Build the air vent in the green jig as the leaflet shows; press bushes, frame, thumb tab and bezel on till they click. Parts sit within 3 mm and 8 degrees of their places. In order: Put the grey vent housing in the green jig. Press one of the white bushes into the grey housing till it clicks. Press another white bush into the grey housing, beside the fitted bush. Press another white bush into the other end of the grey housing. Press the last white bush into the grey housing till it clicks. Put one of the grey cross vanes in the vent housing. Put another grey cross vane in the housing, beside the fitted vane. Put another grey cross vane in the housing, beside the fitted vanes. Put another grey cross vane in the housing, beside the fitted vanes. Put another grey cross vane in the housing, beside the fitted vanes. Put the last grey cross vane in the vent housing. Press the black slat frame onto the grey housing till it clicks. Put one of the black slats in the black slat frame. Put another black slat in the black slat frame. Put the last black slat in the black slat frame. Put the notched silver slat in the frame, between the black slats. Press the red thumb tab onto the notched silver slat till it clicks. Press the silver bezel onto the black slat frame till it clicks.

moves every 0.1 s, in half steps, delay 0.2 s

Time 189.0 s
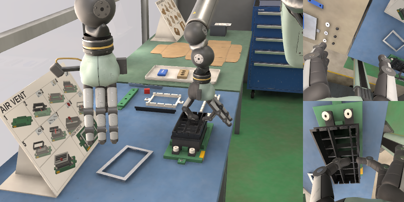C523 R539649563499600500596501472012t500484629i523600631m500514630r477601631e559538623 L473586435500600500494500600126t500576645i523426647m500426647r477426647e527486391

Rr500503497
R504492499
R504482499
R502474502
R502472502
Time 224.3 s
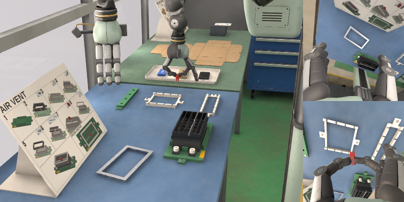C523 R526637647500600501600500496006t500486629i523578645m500510631r477578645e556534705 L469586517500600500494500600126t500576645i523426647m500426647r477426647e523486473

R516500488498518500500
R507500496
hold
hold
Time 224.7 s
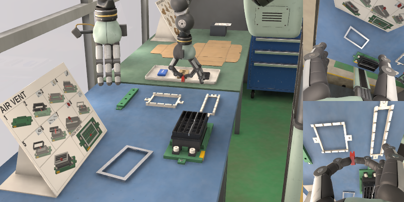C523 R531636641500600501596501472006t500486629i523578645m500510631r477578645e554536704 L469586517500600500494500600126t500576645i523426647m500426647r477426647e523486473

hold
B499502500
B498510500
B497521500
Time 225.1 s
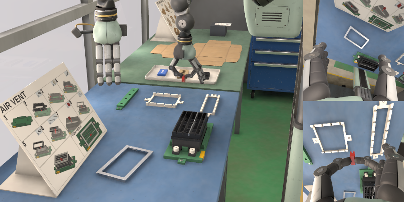C523 R531637641500600501596500472006t500486629i523578645m500510631r477578645e554536704 L469586517500600500494500600126t500576645i523426647m500426647r477426647e523486473

R503496493502500500500 B495531500
R500496490 B492541500
B491549500
B490556500
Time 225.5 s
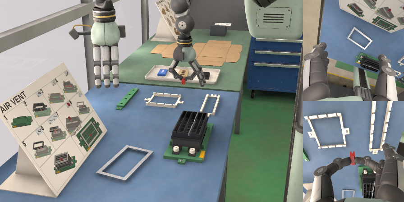C523 R530637632500600500596500472006t500486629i523578645m500510631r477578645e553536696 L468585508500600499494501600126t500576645i523426647m500426647r477426647e522486464

B490559500
B490560500
B490559500
B489558500
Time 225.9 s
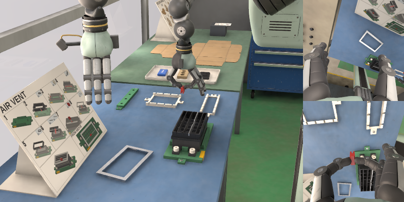C523 R528636606500600501596500472006t500486629i523578645m500510631r477578645e551536672 L465586481500600500494500600126t500576645i523426647m500426647r477426647e519486440

B490552500
B492547501
B494538500
B495529500
